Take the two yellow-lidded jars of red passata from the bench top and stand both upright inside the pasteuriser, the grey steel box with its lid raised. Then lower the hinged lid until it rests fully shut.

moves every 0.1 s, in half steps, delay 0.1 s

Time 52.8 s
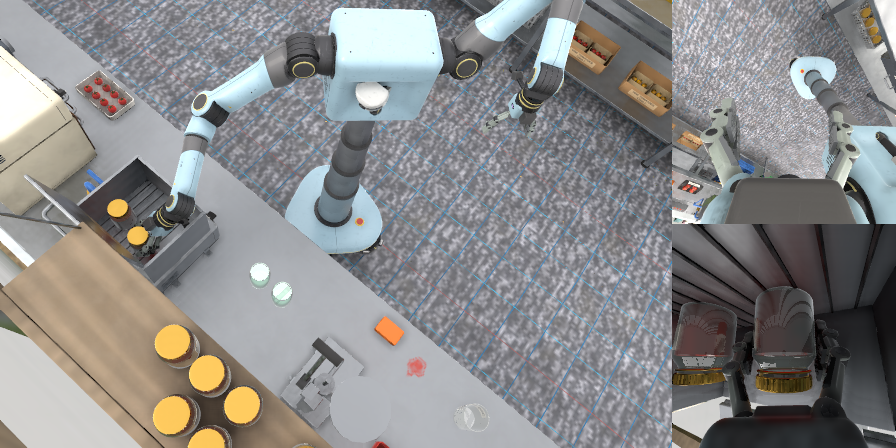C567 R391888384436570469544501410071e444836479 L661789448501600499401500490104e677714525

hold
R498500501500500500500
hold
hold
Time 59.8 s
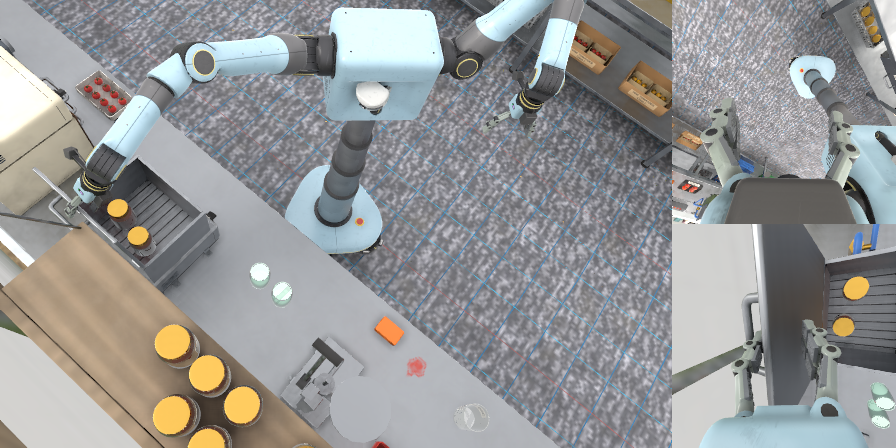C567 R378807377451586486557543570047e445751453 L661789449500600500401500490104e678714524

R534512544520504496500
R539500546522504498500
R540496548520506499500
R541498549520506502500
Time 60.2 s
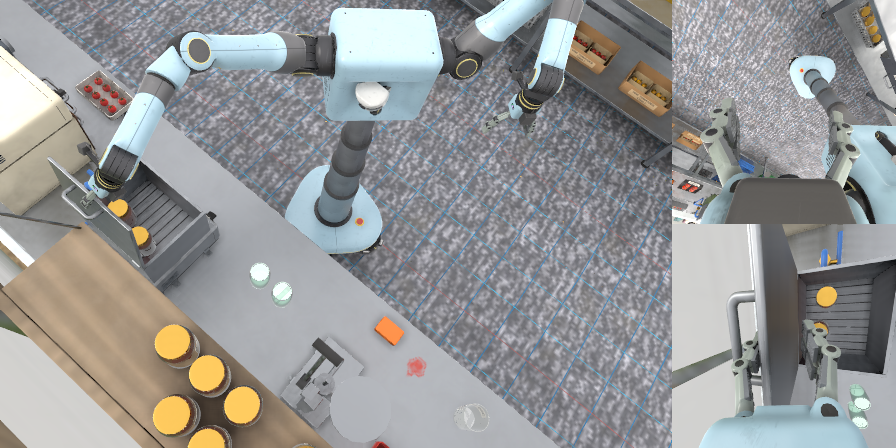C567 R386809387453588501560532573046e442749460 L661789448500600500401500490104e677714524

R546506558523506502500
R554512567527506504505
R558520572526506507500
R556528570525506511516
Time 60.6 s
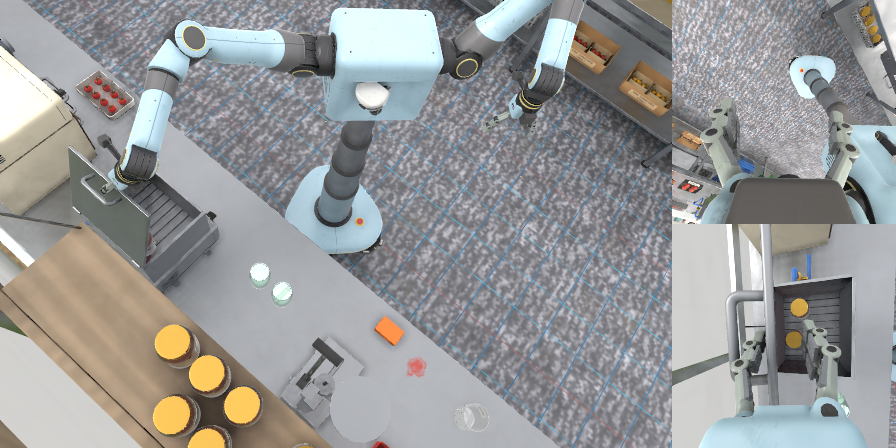C567 R394811398451586515562523575050e440749465 L661789448500600500401500490104e677714524

R552538568522506513500
R550544565521506516517
R547548562520506517500
R546552561517506520517
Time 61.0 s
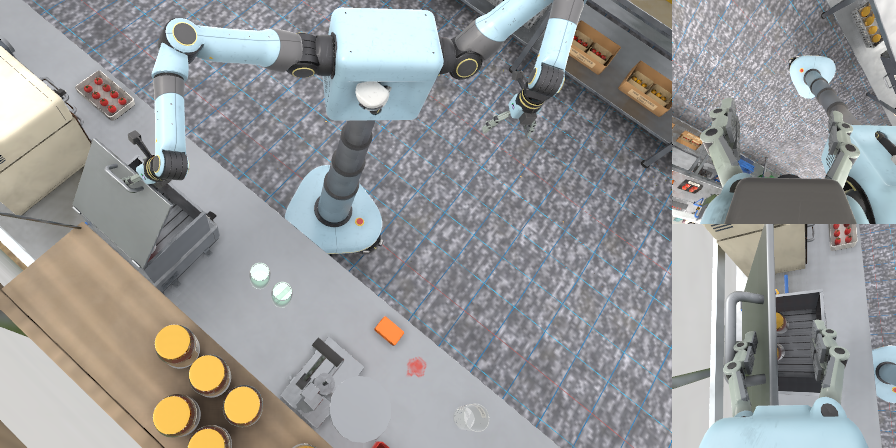C567 R406820413442575530562518576074e433759473 L661789448500600500401500490104e677714524

R543558558514504520500
R541564555511504519516
R534570550505506519500
R530574545500506518509
